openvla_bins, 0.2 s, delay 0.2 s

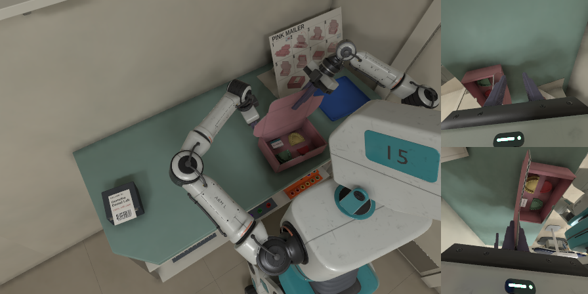R 287 -160 1111, -52 64 56, 43 76 -48, 2. L 121 -105 1128, 25 26 93, -42 -84 35, 46. Base. Camera 1902, 0 -53 -85

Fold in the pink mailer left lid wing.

128 128 128 128 128 128 0 148 133 125 138 147 120 92 128 128 128
